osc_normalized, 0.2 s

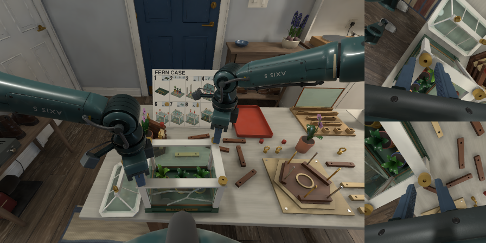R 501 -119 225, -1 0 -100, 96 -29 -1, 34. L 352 115 226, -2 2 -100, 93 38 -1, 34. Base. Head 0 42. Camera 113 0 636, 74 0 -67, 0 -100 0

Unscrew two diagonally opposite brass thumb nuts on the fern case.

[0.002, 0.022, -0.093, 0.000, 0.001, -0.094, 0.38, -0.003, 0.001, -0.098, 0.000, 0.001, -0.062, 0.39, 0.000, 0.000, 0.000, 0.000, 0.000]
